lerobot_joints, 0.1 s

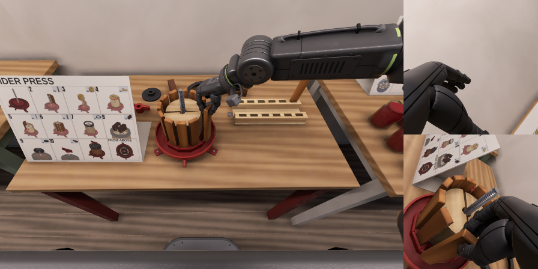R joints 109 36 -112 112 89 -40 19, 478 -17 213, -1 -1 -100, 50 86 -1, 8, tips 13 28 104, 20 48 106, 6 48 105, -9 35 47, -18 35 43. L joints 85 106 -64 114 126 -37 -25, 451 405 419, 55 -27 -79, -71 34 -62, 81, tips 13 10 103, 18 -89 104, 3 -90 105, -11 -90 102, -24 -88 86. Torso joints 685. Base. Head 0 54. Camera 126 2 585, 58 0 -81, 0 -100 0
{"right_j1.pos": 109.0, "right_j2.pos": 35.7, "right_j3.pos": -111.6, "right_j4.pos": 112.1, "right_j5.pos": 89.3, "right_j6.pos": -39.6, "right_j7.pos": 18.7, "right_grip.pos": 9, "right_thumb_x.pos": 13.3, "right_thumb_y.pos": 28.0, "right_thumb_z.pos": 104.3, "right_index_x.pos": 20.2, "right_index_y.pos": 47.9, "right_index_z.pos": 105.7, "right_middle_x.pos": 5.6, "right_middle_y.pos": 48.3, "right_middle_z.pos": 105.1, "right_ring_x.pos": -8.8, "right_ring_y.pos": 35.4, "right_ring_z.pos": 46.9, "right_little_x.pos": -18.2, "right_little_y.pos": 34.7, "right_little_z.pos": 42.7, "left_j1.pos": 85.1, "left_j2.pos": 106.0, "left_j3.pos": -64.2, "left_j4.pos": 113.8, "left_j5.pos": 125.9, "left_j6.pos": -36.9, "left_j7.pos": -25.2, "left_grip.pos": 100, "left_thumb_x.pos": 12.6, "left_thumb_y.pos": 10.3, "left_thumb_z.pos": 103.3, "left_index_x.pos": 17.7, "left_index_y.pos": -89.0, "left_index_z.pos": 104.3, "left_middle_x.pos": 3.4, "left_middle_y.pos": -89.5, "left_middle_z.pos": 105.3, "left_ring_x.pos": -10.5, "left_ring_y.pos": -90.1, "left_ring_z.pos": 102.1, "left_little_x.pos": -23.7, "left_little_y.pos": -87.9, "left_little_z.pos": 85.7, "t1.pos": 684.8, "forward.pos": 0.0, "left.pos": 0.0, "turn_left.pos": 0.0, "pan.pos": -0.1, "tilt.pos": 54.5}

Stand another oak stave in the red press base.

{"right_j1.pos": 108.0, "right_j2.pos": 33.2, "right_j3.pos": -111.6, "right_j4.pos": 110.1, "right_j5.pos": 88.8, "right_j6.pos": -38.5, "right_j7.pos": 19.2, "right_grip.pos": 0, "right_thumb_x.pos": 14.7, "right_thumb_y.pos": 39.8, "right_thumb_z.pos": 100.4, "right_index_x.pos": 18.9, "right_index_y.pos": 41.5, "right_index_z.pos": 103.5, "right_middle_x.pos": 4.9, "right_middle_y.pos": 43.7, "right_middle_z.pos": 102.5, "right_ring_x.pos": -9.0, "right_ring_y.pos": 35.6, "right_ring_z.pos": 46.6, "right_little_x.pos": -17.7, "right_little_y.pos": 34.3, "right_little_z.pos": 43.0, "left_j1.pos": 85.1, "left_j2.pos": 106.0, "left_j3.pos": -64.1, "left_j4.pos": 113.9, "left_j5.pos": 125.8, "left_j6.pos": -37.0, "left_j7.pos": -25.0, "left_grip.pos": 100, "left_thumb_x.pos": 12.6, "left_thumb_y.pos": 10.3, "left_thumb_z.pos": 103.3, "left_index_x.pos": 17.7, "left_index_y.pos": -89.0, "left_index_z.pos": 104.3, "left_middle_x.pos": 3.4, "left_middle_y.pos": -89.5, "left_middle_z.pos": 105.3, "left_ring_x.pos": -10.6, "left_ring_y.pos": -90.1, "left_ring_z.pos": 102.1, "left_little_x.pos": -23.7, "left_little_y.pos": -87.9, "left_little_z.pos": 85.8, "t1.pos": 684.0, "forward.pos": -0.1, "left.pos": -0.1, "turn_left.pos": 0.0, "pan.pos": -0.1, "tilt.pos": 54.4}
